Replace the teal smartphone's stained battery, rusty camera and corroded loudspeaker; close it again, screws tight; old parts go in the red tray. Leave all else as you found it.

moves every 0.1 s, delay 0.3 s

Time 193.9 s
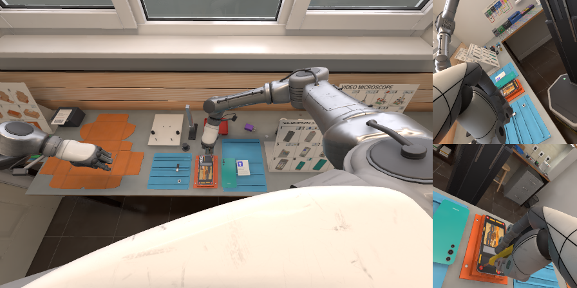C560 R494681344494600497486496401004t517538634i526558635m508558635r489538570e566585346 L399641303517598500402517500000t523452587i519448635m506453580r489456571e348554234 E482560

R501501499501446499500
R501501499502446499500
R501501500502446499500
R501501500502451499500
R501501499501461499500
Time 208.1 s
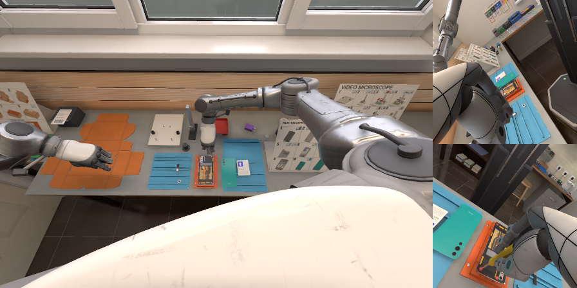C560 R494678344499600498473498404004t517538634i526559635m508558635r489538570e574592341 L399641302517598500402517500000t523452587i519448635m506453580r489456571e348554234 E482560

R502499500501555502500
R500499498501553503500e538533457
R499499496501552502500
R499499496502554502500e512570424
R499498498503555501500e493575416
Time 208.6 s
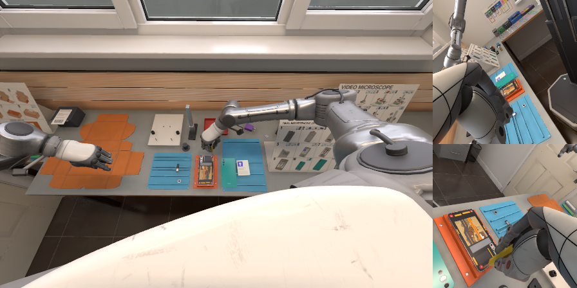C560 R494678345499600500405499470004t517538634i526559635m508558635r489538570e597599328 L399641302518598500402518499000t523452587i519448635m506453580r489456571e347554234 E482560

R501499499502556500500
R501500500502555500500
R500500500502551500500
R500499499502539499500
R501499499502526498500
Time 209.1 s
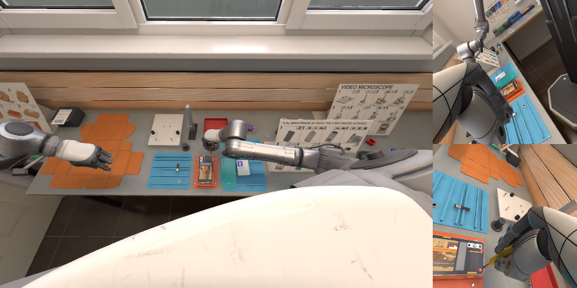C560 R493678345499600501415498553004t517538634i526559635m508558635r489538570e596626297 L399640303517598500402517499000t523452587i519448635m506453580r489456571e347554234 E482560

R501500499502514498500
hold
R501499499
hold
hold
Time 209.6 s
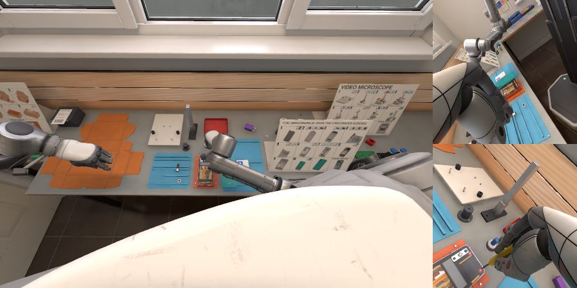C560 R494678345500600503461498592004t517538634i526559635m508558635r489538570e579641275 L399641303518598500402518499000t523452587i519448635m506453580r489456571e348554235 E482560

hold
hold
R500499500
hold
hold
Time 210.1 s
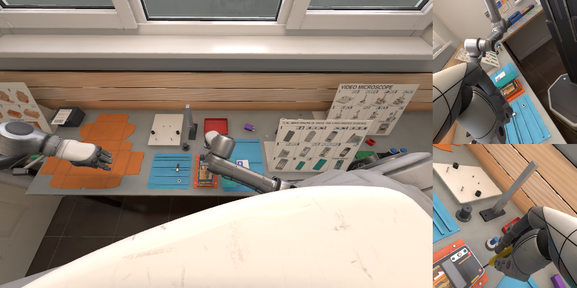C560 R494678345501600503462497592004t517538634i526559635m508558635r489538570e578641275 L399641303517598500402517500000t523452587i519448635m506453580r489456571e348554235 E482560

hold
R502499497502500500500
R503499496504500499500
R502501497
R501503498
R501504499
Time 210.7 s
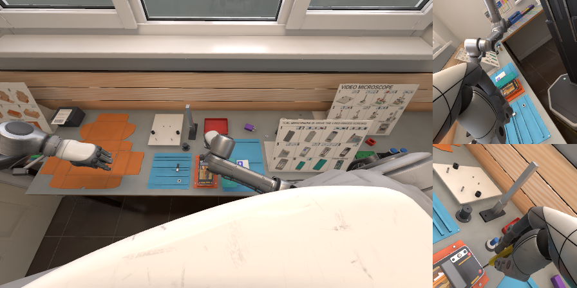C560 R493678344501600505462496592004t517538634i526559635m508558635r489538570e578642274 L399641303517598500402517500000t523452587i519448635m506453580r489456571e348554235 E482560

R502504500
hold
R501500499
hold
hold
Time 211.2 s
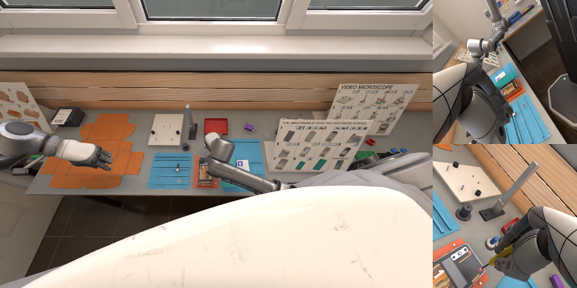C560 R494680344502600507462494592004t517538634i526559635m508558635r489538570e578642273 L399641303517598500402517500000t523452587i519448635m506453580r489456571e348554235 E482560

hold
R501500500
R501502500
R501503499
R501504499
hold
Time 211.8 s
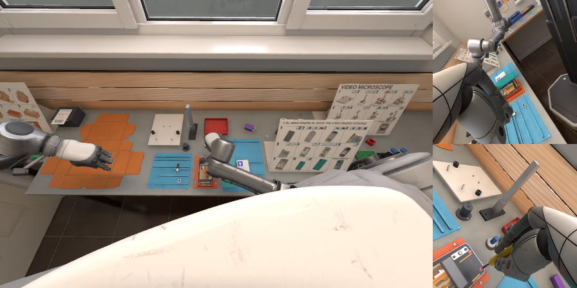C560 R494680344502600507462494592004t517538634i526559635m508558635r489538570e578642273 L399641303517598500402517500000t523452587i519448635m506453580r489456571e348554235 E482560

R502503499500499500500
R502502500500490500500
R502501500500478500500
R502501500500463500500
R503502499500453500500
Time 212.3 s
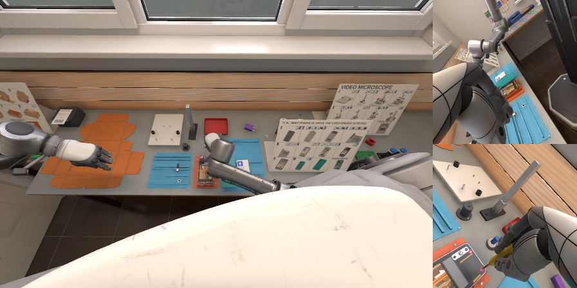C560 R493680344502600507460494592004t517538634i526559635m508558635r489538570e580641274 L399641303517598500402517500000t523452587i519448635m506453580r489456571e348554235 E482560

R503501499499448500500
R503501500498447501500
R503501500498449501500
R504501501498453501500
R505501501498459500500
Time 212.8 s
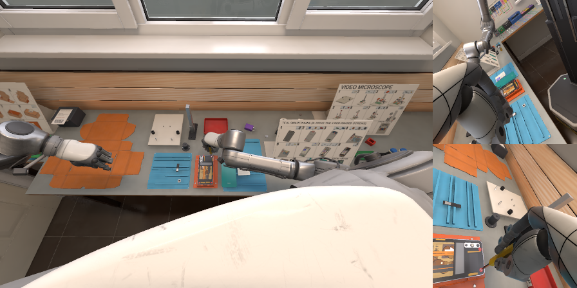C560 R493680344498600508408495540004t517538633i526559635m508558635r489538570e600620305 L399640303517598500402517500000t523452587i519448635m506453580r489456571e347554235 E482560

R505501502498464500500
R504501501498467500500
R503500501498468499500
R502500499499464499500
R500501498499458499500
